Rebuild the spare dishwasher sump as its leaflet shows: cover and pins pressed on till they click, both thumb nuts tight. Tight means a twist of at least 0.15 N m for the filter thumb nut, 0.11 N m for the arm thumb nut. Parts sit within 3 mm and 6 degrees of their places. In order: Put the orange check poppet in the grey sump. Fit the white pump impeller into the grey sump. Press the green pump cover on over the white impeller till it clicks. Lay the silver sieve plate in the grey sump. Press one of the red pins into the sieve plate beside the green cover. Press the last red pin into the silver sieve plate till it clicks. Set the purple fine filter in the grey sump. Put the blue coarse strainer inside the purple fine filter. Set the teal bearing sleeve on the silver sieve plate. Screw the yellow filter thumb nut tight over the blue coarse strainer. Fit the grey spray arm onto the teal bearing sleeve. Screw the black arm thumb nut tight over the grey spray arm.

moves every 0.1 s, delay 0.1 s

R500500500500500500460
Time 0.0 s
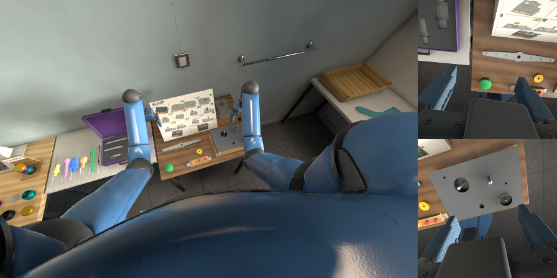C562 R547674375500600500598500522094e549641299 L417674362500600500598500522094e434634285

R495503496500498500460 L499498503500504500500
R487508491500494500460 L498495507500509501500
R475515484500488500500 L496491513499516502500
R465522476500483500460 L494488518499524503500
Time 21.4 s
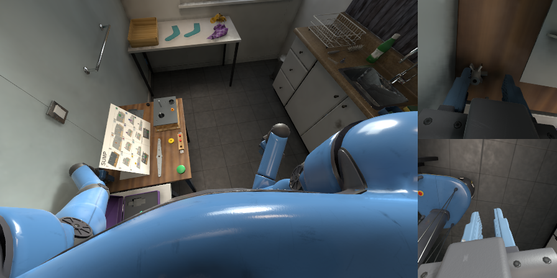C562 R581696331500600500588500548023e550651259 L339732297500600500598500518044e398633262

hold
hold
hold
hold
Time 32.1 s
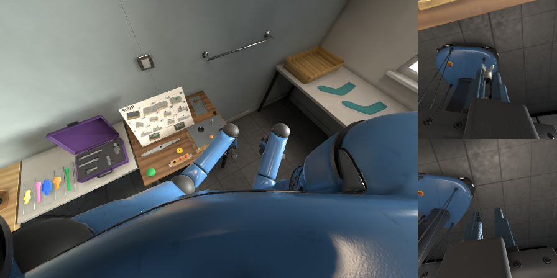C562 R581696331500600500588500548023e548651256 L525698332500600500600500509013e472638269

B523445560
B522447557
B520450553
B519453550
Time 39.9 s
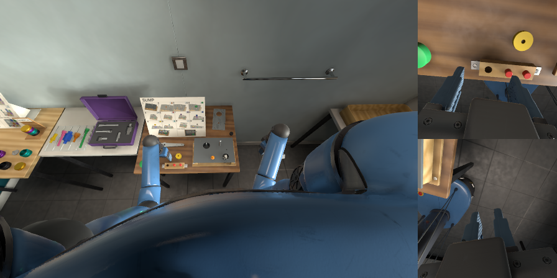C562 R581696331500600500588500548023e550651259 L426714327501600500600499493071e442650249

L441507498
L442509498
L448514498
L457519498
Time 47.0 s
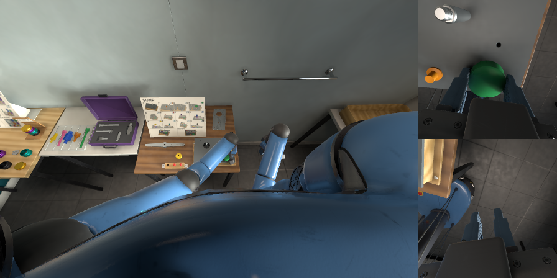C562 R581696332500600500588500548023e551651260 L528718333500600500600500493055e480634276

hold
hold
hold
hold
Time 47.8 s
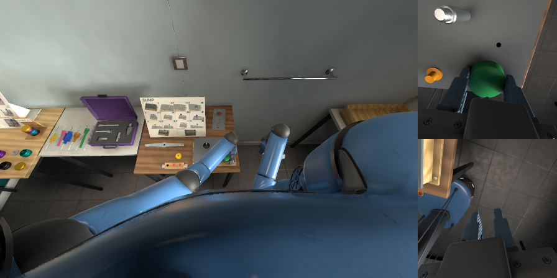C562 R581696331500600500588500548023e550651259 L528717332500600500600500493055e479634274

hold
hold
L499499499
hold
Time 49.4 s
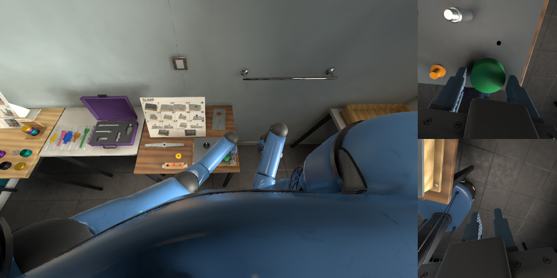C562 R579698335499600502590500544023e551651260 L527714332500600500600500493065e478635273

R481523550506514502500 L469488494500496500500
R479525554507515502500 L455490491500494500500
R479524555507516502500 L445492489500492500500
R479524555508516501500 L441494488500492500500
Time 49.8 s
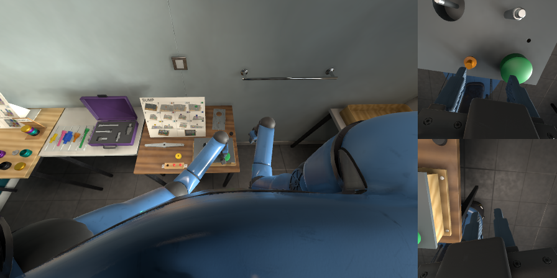C562 R571709358497599511597500524023e553650272 L512708329500600500600500501065e468642265

R480524554508515501500 L440495487500492500500
R481523551507515501500 L441495487499492501500
R484519544507513500500 L441495488499492501500
R489514532505509500500 L441495488500492501500
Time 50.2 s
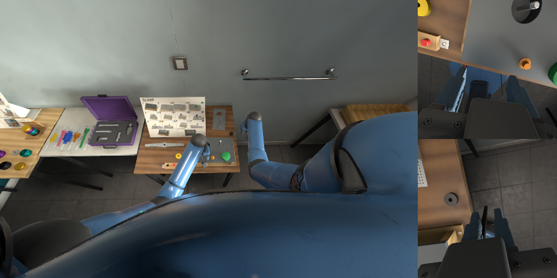C562 R562719381500598521600500501023e554645289 L486705324501600500599499513065e454649252

R494508518503505500500 L440495487500492501500
R498502507502502500500 L440494487500492500500
L441494487500492500500
L441494488500491501500
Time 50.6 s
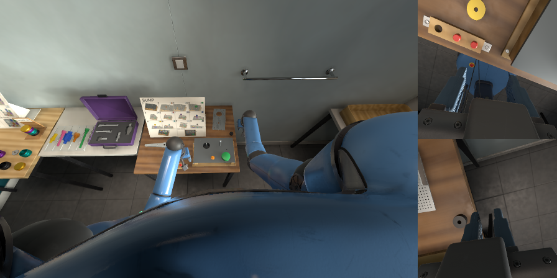C562 R560722388502597525600500494023e553642297 L460703318501600500597499525065e446651241

R500500500 L442495488500492501500
L445495489499493501500
L452496491499493501500
L466497494500495501500
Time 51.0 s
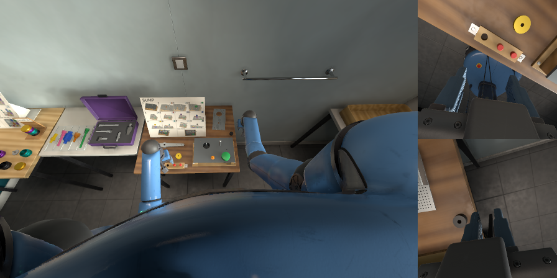C562 R560722388501597525600500494023e553642297 L435700314501600500593499537065e445651235

L480498496500497501500
L491500498
L498500499
hold
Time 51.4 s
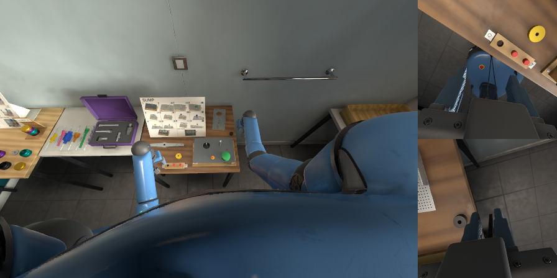C562 R560722388501597525600500494023e553642297 L427700312501600500592499540065e445651235

L500500500
B501501500
B505503500
B511507499
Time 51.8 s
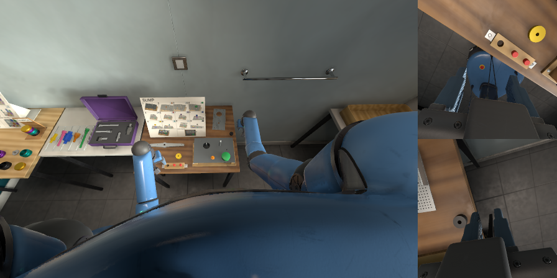C562 R560722388501597525600500494023e553642297 L427700312500600500592500540065e444651235

B518511498
B524515498
B528518498
B531520498
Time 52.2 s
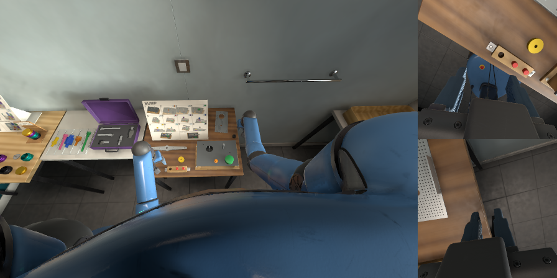C562 R560722388501597525600500494023e554642297 L427700312500600500592500540065e445651234

B532520498
B533520498
B531520498
B529518498
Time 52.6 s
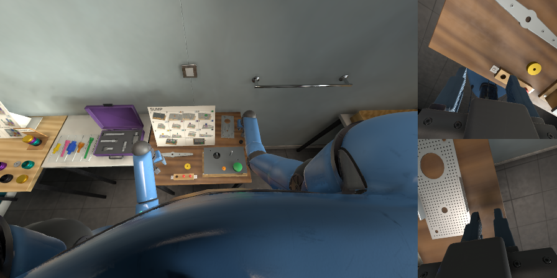C562 R560722388502597525600500494023e555642296 L427700312501600500592499540065e446651233

B525516498
B521513498
B515510499
B509506500
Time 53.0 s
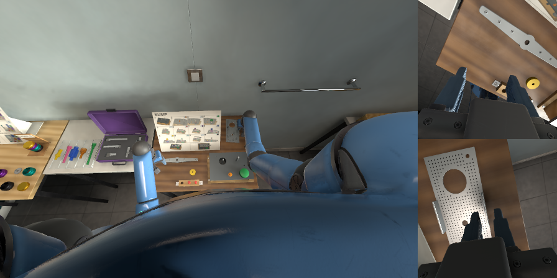C562 R560723387502597525600500494023e555642296 L428700312501600500592499540065e446651233

hold
hold
hold
hold
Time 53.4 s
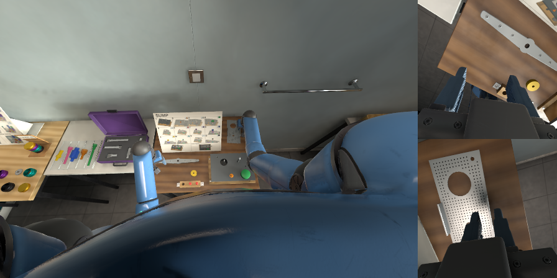C562 R560722388502597525600500494023e553642297 L427700312501600500592500540065e444651235

hold
hold
R499508501
R499516500
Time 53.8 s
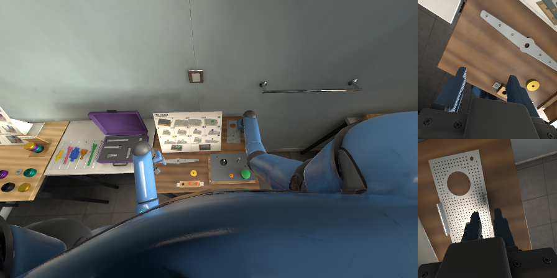C562 R560723388502597525600500494023e553642297 L427700312501600500592500540065e445651234

R500520499
R500521499
R500519499
R499514500
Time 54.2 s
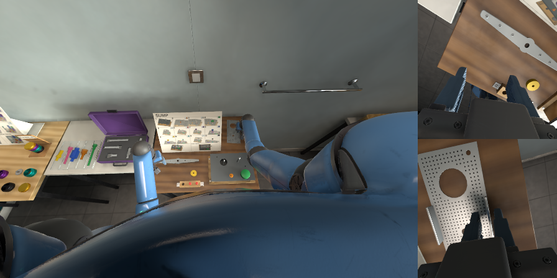C562 R559732388501597525600500494023e553640302 L427700312500600500592500540065e444651235

R499507500
hold
hold
hold
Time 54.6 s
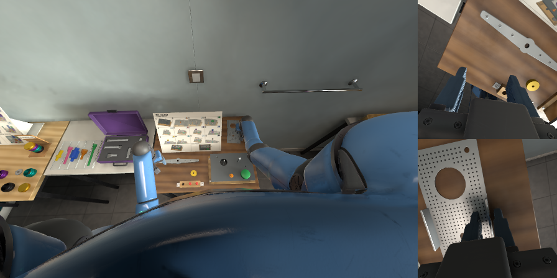C562 R560735388502597525600500494023e554638304 L427700312501600500592500540065e445651234

hold
hold
R501500500
hold
hold
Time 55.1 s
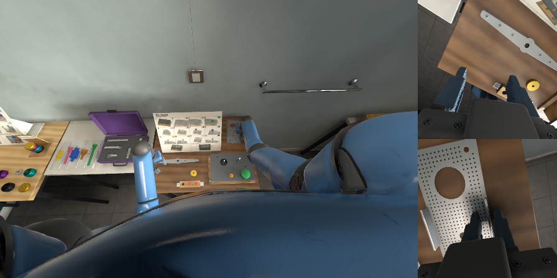C562 R560735388501597525600500494023e553638304 L427700312500600500592500540065e445651235

hold
R500500500500500500478
hold
hold
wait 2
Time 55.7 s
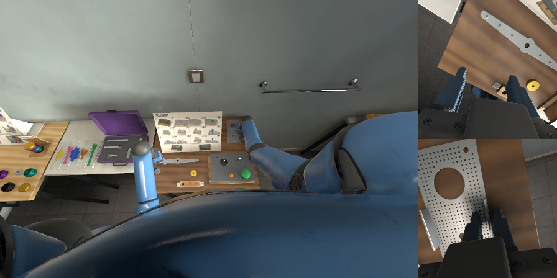C562 R560735388501597525600500494014e554638304 L427700312500600500592500540065e445651235

hold
hold
hold
R500493499500497500500
R500480499500492500500
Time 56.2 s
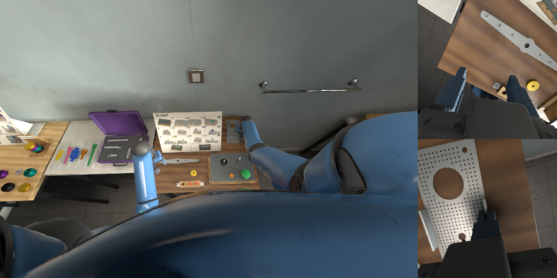C562 R560735388501597525600500494002e554638304 L427700312500600500592500540065e445651235

R501465497500485500500
R502452494500478500500
R505445488500473500500
R510444481500471500500
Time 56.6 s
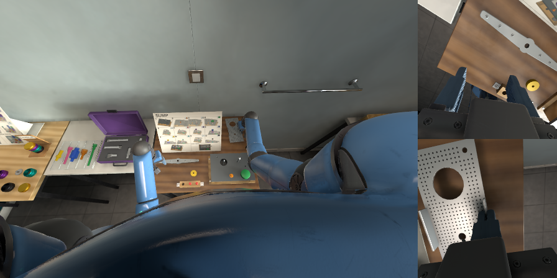C562 R560721386496597525599500517002e554643295 L427700312500600500592500540065e445651235

R515449472499470500500
R520457464499470500500
R520467455500471501500
R517479448499472501500
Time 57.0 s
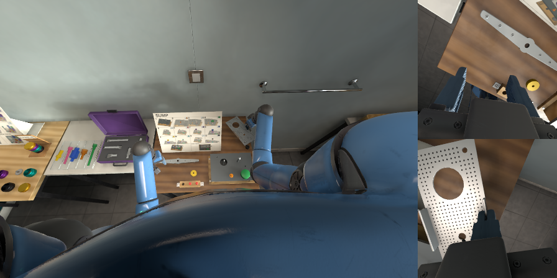C562 R567698375486597520581499558002e556646285 L427700312501600500592500540065e445651235

R506490447499472500500
R489497450500474500500
R471501456500474500500
R456503462499472500500
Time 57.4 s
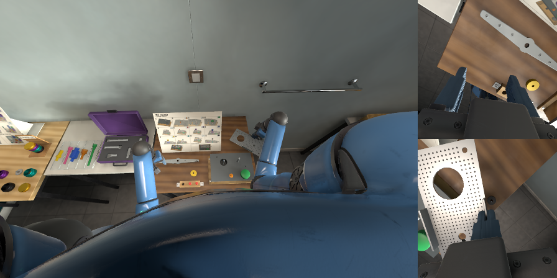C562 R568692352479597513551499586002e554650270 L427700312500600500592500540065e444651235

R449504470499471500500
R448505476499473500500
R458507483499479501500
R475508491500486501500
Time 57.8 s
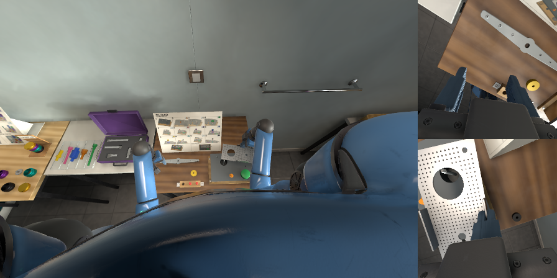C562 R548694338476597503510500599002e550651259 L427700312500600500592500540065e445651235

R488507496500493501500
hold
hold
hold
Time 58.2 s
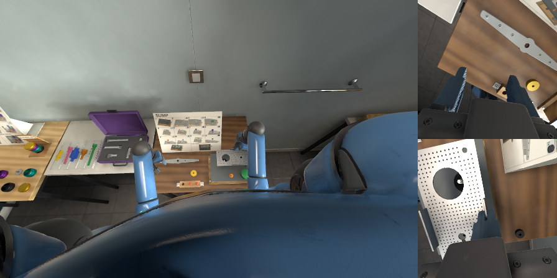C562 R540696336475597499497500600002e550651257 L427700312500600500592500540065e444651235

hold
R498501500
R497503501
R497503502499499500500
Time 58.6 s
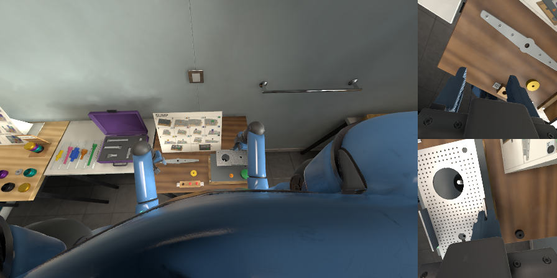C562 R540697336475597499497500600002e550651257 L427700312500600500592500540065e445651235

R498503502
R499502501500500500500
hold
hold
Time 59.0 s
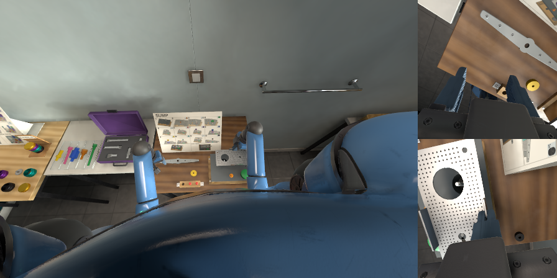C562 R539698336475597499496500600002e550651258 L427700312500600500592500540065e445651235

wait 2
R500500500
R500502499
R500504499
R500504499
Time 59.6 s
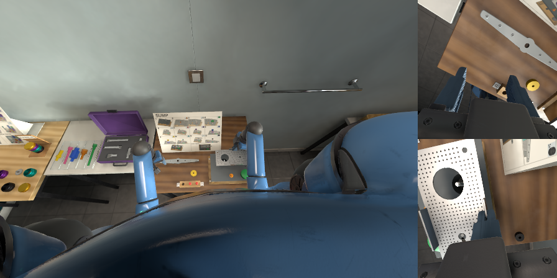C562 R539699336475597499496500600002e550651258 L427700312500600500592500540065e445651235

R500504499
R500505500
R500505500
R500504500
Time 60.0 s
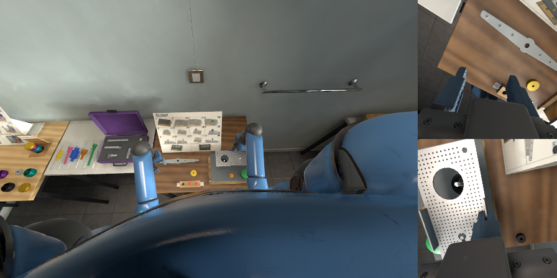C562 R539701336475597499497500600002e550651257 L427700312500600500592500540065e445651235

R500504500
R500504500
R500503500
hold
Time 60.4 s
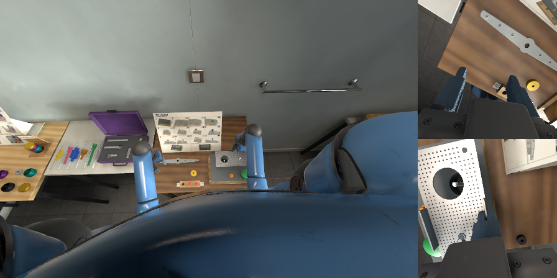C562 R539703336475597499496500600002e550651257 L427700312500600500592500540065e445651235

hold
hold
R500507500
R500515500
